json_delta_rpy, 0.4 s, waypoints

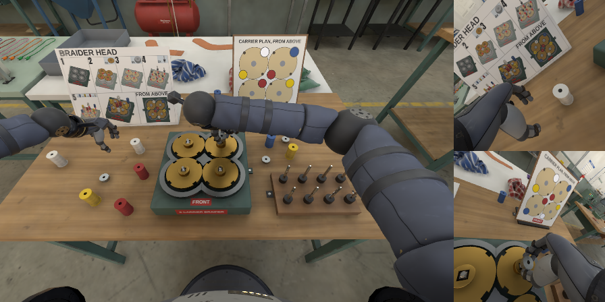R 539 15 124, 3 2 -100, 83 -56 1, 19, tips 13 27 124, 24 62 126, 6 61 125, -10 43 56, -22 42 51. L 568 419 61, 0 0 -100, -100 -4 0, 50, tips 15 -14 124, 24 -79 126, 6 -79 125, -10 -40 66, -21 -39 59. Base. Head 0 52. Camera 123 0 571, 62 0 -78, 0 -100 0

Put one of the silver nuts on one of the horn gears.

{"right": {"position": {"x": 0.1, "y": -0.2, "z": -8.4}, "rotation": {"roll": -0.6, "pitch": 0.5, "yaw": -11.0}, "grip": 0.03, "thumb": {"thumb_x": 6.2, "thumb_y": 27.8, "thumb_z": -9.4}, "index": {"index_x": -3.2, "index_y": -16.5, "index_z": -5.8}, "middle": {"middle_x": -1.0, "middle_y": -12.9, "middle_z": -5.6}, "ring": {"ring_x": -0.1, "ring_y": 0.3, "ring_z": -0.1}, "little": {"little_x": 0.8, "little_y": -1.1, "little_z": 1.0}}, "left": {"position": {"x": 1.7, "y": 0.2, "z": 0.2}, "rotation": {"roll": -0.2, "pitch": -0.1, "yaw": 0.2}, "thumb": {"thumb_x": 0.0, "thumb_y": 1.1, "thumb_z": 0.0}, "index": {"index_x": -0.3, "index_y": -0.9, "index_z": 0.0}, "middle": {"middle_x": -0.1, "middle_y": -0.8, "middle_z": -0.1}, "ring": {"ring_x": -0.1, "ring_y": -0.9, "ring_z": -0.4}, "little": {"little_x": 0.2, "little_y": 0.1, "little_z": 0.3}}, "base": {"forward": 0.1, "left": 0.0, "turn_left": 0.0}}
